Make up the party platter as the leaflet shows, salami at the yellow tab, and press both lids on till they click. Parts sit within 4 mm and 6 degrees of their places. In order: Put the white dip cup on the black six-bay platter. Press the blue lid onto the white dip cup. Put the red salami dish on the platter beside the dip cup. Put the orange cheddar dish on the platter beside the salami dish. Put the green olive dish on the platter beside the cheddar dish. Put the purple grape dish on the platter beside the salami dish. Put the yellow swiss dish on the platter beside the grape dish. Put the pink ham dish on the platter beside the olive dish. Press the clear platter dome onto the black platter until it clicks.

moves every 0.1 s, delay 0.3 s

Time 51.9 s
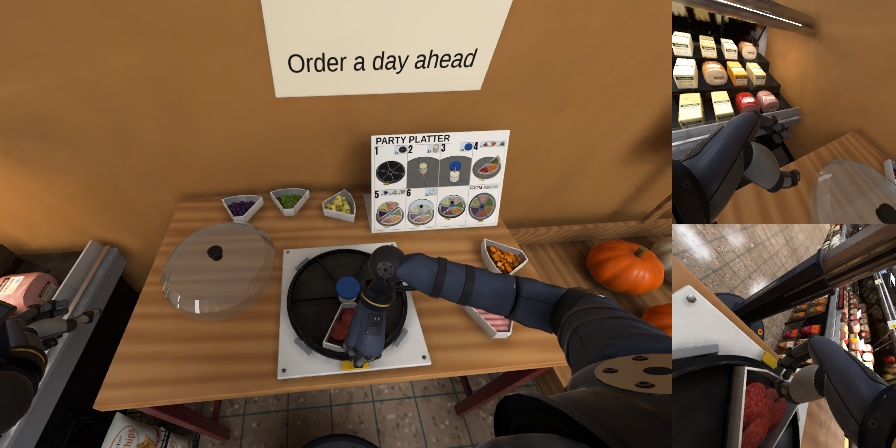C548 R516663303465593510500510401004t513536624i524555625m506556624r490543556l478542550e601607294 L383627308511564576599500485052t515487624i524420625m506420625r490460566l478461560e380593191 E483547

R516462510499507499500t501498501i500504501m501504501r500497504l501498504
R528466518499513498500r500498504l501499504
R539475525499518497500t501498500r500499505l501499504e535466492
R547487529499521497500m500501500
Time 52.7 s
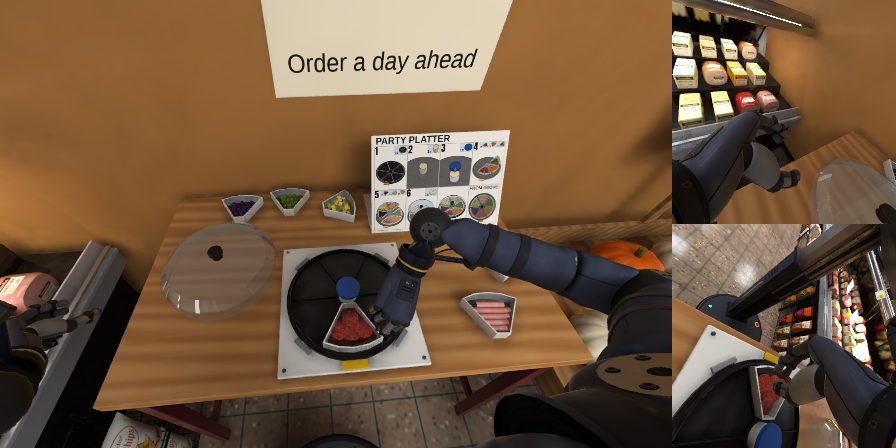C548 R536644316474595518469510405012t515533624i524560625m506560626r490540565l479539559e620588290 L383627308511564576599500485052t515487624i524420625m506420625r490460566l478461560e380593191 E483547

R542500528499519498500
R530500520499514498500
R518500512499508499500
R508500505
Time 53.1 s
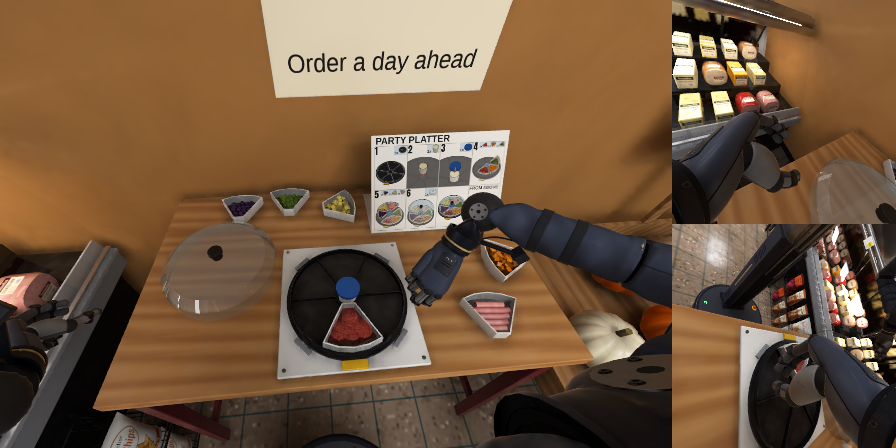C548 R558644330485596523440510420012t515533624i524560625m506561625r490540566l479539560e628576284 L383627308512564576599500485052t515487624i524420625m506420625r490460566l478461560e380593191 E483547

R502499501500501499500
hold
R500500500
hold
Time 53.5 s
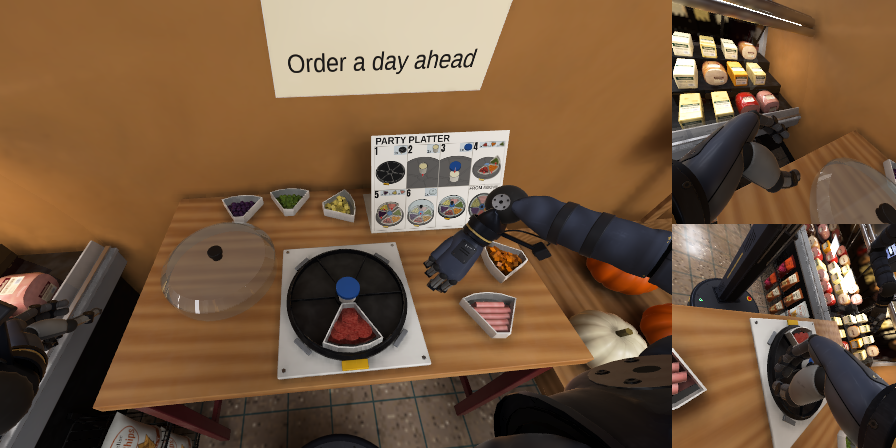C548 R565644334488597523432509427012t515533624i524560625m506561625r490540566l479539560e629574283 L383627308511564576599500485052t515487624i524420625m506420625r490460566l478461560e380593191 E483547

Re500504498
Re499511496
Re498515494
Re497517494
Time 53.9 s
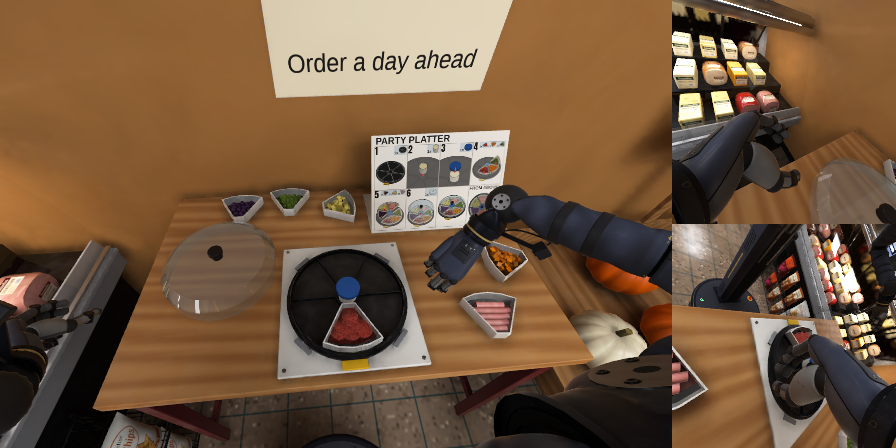C548 R565644335489597523432510428012t515533624i524560625m506561625r490540566l479539560e629575283 L383627308511564576599500485052t515487624i524420625m506420625r490460566l478461560e380593191 E483547

Re496519493
Re495521493
R500500500500500500500e494521493
Re495515495
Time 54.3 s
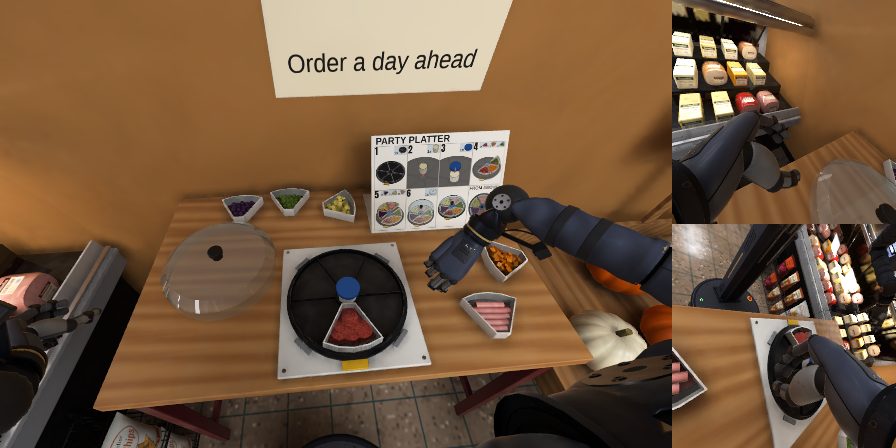C548 R565644335489597523432510427012t515533624i524560625m506561625r490540566l479539560e627582280 L383627308511564576599500485052t515487624i524420625m506420625r490460566l478461560e380593191 E483547

hold
hold
hold
R505500503500502500500
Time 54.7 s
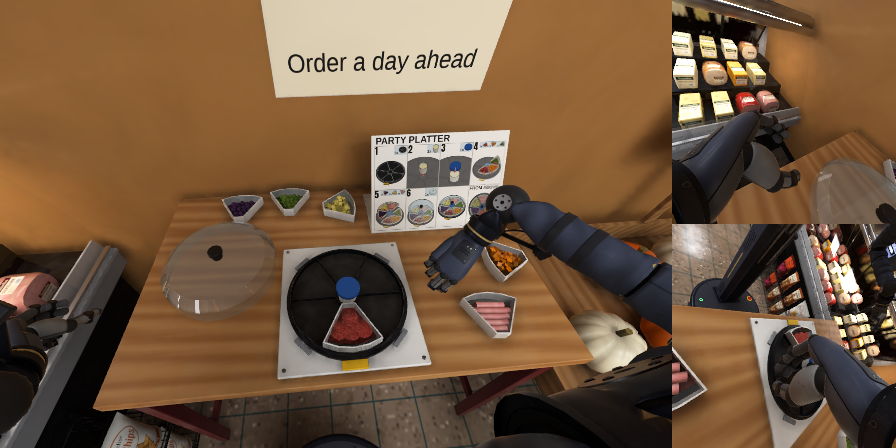C548 R565644335488597524432509428012t515533624i524560625m506561625r490540566l479539560e626589278 L383627308511564576599500485052t515487624i524420625m506420625r490460566l478461560e380593191 E483547

R512500508500505500500
R522500515499510499500
R531500521498515499500
R539500526498518499500
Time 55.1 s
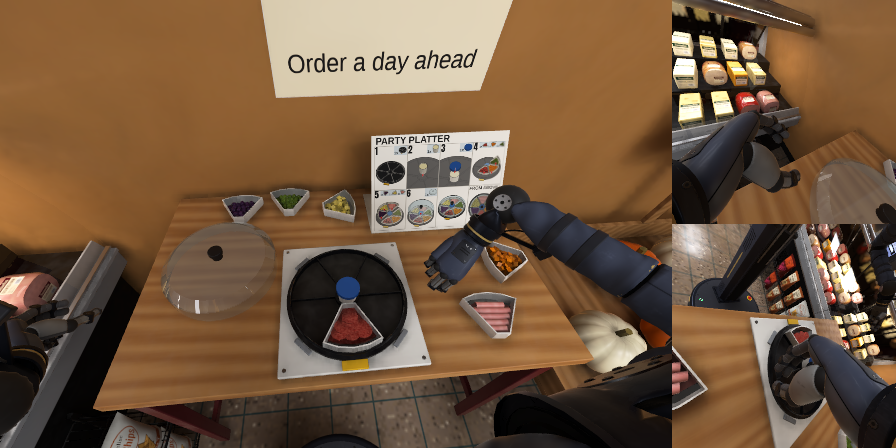C548 R567644336489597524430510429012t515533624i524560625m506561625r490540566l479539560e626588278 L383627308511564576599500485052t515487624i524420625m506420625r490460566l478461560e380593191 E483547

R544500529498520498500
R546500530498520498500
R546501530497520499500
R545507530497521499500
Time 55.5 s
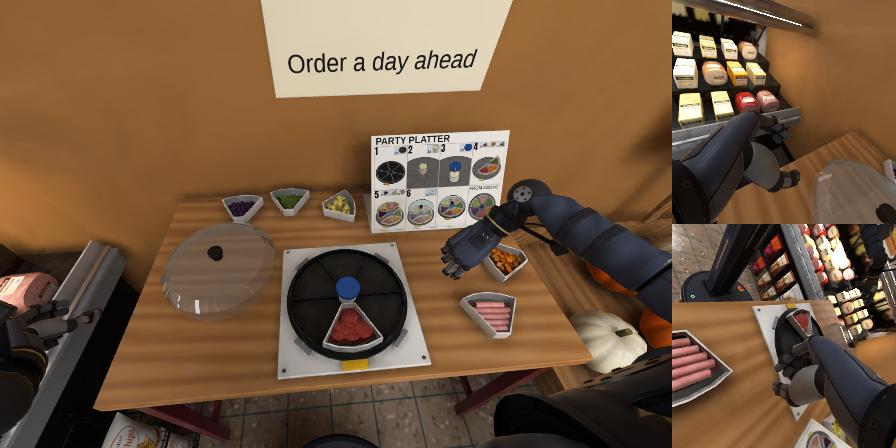C548 R582644345496597522415509447012t515533624i524560625m506561625r490540566l479539560e627586278 L383627308512564576599500485052t515487624i524420625m506420625r490460566l478461560e380593191 E483547

R544514530498520498500
R538520526498517498500
R530523521498514499500
R519519513499509499500
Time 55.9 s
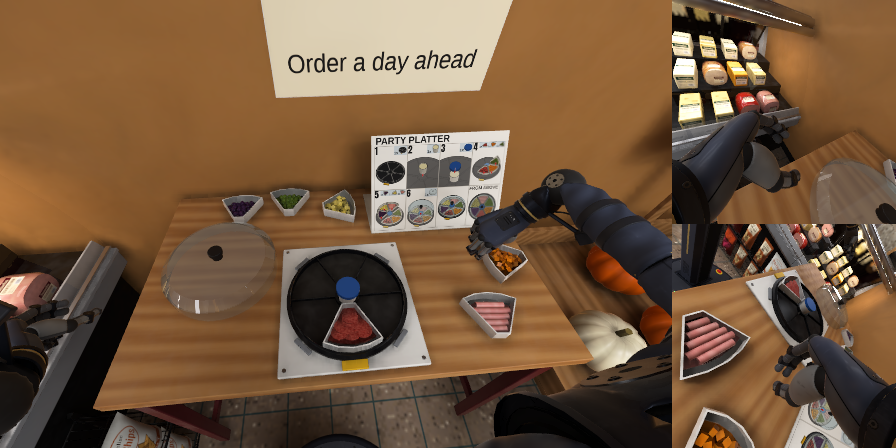C548 R603646358504598518403508476012t515533624i524560625m506561625r490540566l479539560e623588284 L383627308511564576599500485052t515487624i524420625m506420625r490460566l478461560e380593191 E483547

R509512506500504499500
R503506502
hold
hold
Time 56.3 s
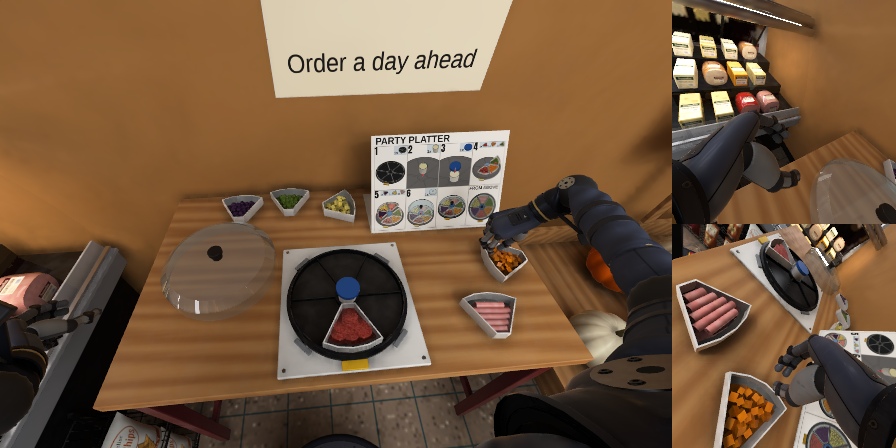C548 R614655365507599514401508493012t515533624i524560625m506561625r490540566l479539560e617591290 L383627308511564576599500485052t515487624i524420625m506420625r490460566l478461560e380593190 E483547

hold
R500504500
R500508500
R499514500
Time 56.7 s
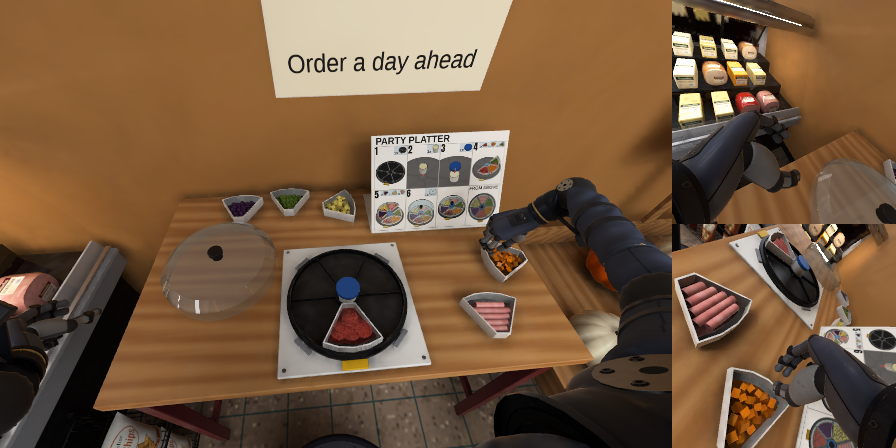C548 R615656366507599514401508494012t515533624i524560625m506561625r490540566l479539560e617591291 L383627308511564576599500485052t515487624i524420625m506420625r490460566l478461560e380593191 E483547

R500519500501500499500
R500516500
R499511500
R499506500
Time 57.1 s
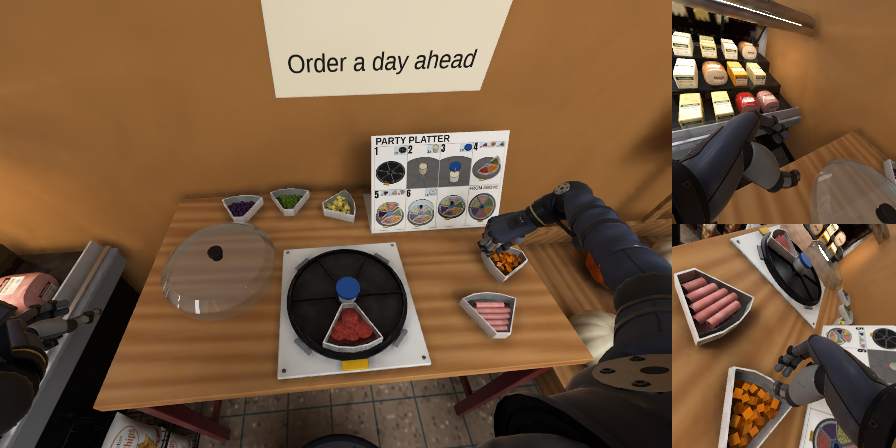C548 R614660366508599514401508494012t515533624i524560625m506561625r490540566l479539560e615594292 L383627308511564576599500485052t515487624i524420625m506420625r490460566l478461560e380593191 E483547

R499504500
R498504500
R497504500
R498504500
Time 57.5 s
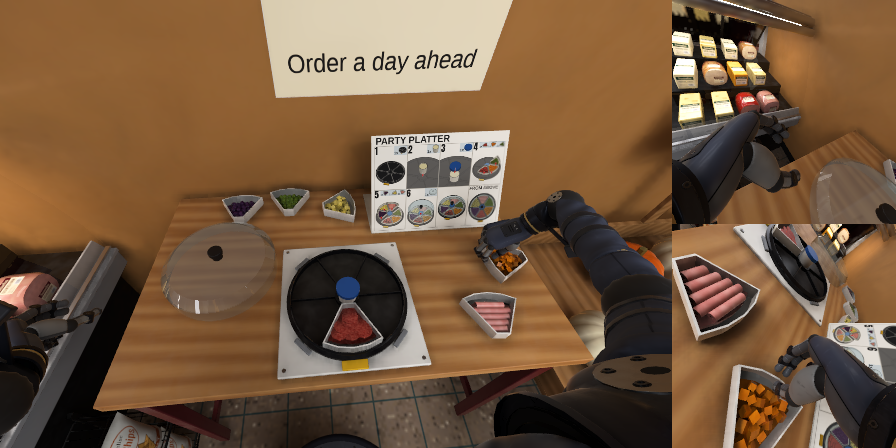C548 R614665366508599515401509494012t515533624i524560625m506561625r490540566l479539560e614595292 L383627308511564576599500485052t515487624i524420625m506420625r490460566l478461560e380593191 E483547

R500503500t500503500i500496500m500495500
R502502500t500504500i500495500
R504501500t500499500i499494500m500494500
Ri499494500m500494500
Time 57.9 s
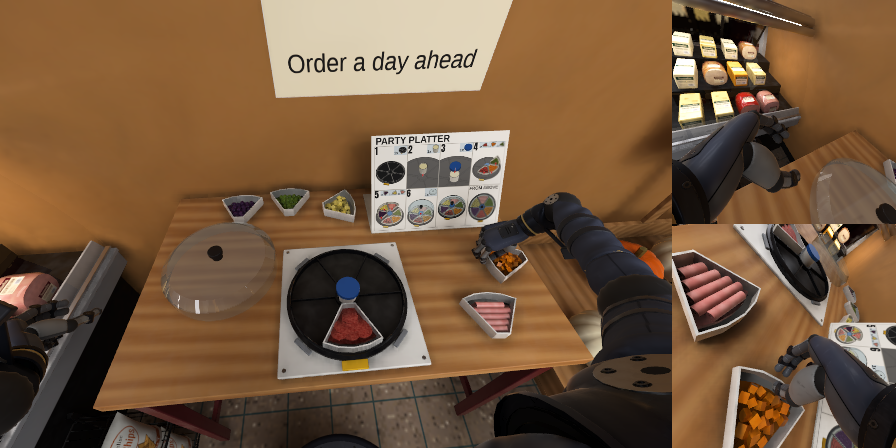C548 R613667366508599515401509494012t515533624i524560625m506560625r490540566l479539560e613596293 L383627308511564576599500485052t515487624i524420625m506420625r490460566l478461560e380593191 E483547

Rt500499501m500497500
R501500500t501509498i499497498m500497498r500500499l500500499
Rt502522492i498492495m499493494r500500497l501500498
Rt504532484i497487493m499487491l501500497
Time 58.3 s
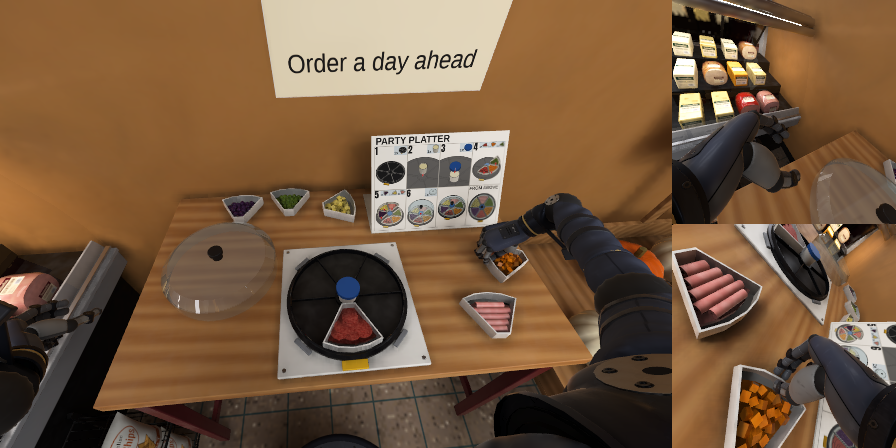C548 R614667366508599515401509494003t515535624i523553626m506553626r490540566l479539560e612595293 L383627308511564576599500485052t515487624i524420625m506420625r490460566l478461560e380593191 E483547

Rt504531483i497485492m498486491r500500497
Ri496484492m500485491r500500497l501500497
Rr500500497
Rm498486492r500500497l500501498
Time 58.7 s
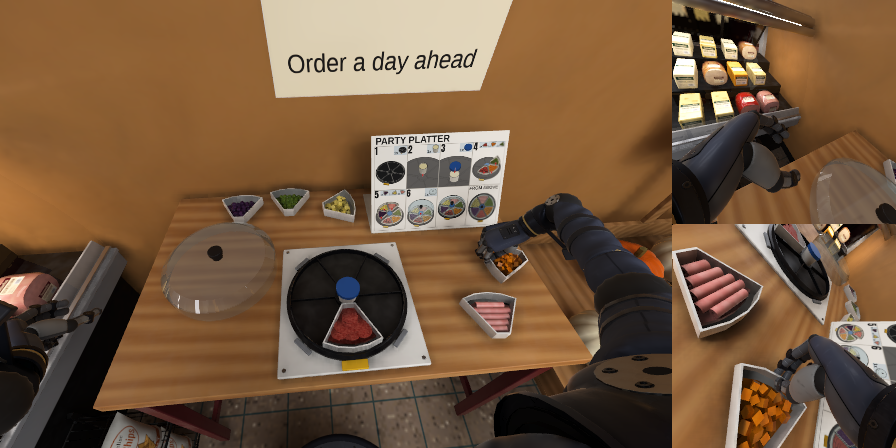C548 R615667366508599515401509494000t515540623i523552624m504551623r490540563l479539557e612595293 L383627308511564576599500485052t515487624i524420625m506420625r490460566l478461560e380593190 E483547

R500499500r500501497l500500498
R500499500
Rt504531484i493487493r500501498l500501498
hold
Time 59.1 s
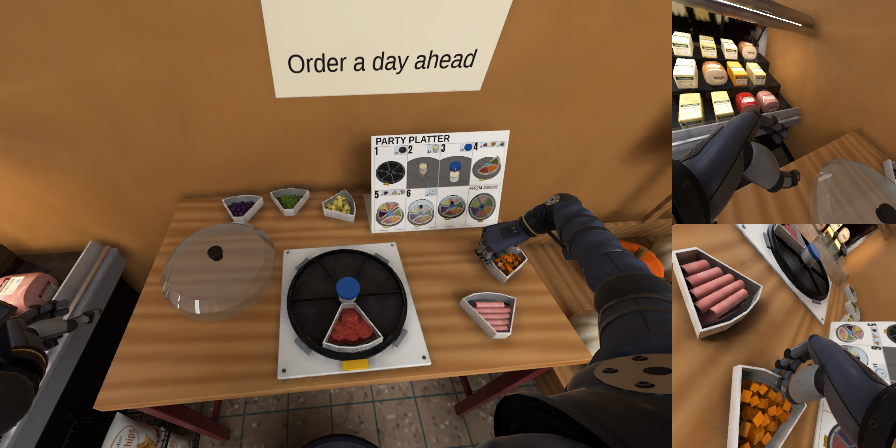C548 R615667366508599515401509494000t516540623i527550624m507551624r490540560l479539554e612595293 L383627308511564576599500485052t515487624i524420625m506420625r490460566l478461560e380593191 E483547

hold
R500493500i494485493r499501498l500501499
R500484499
R498471497500499500500
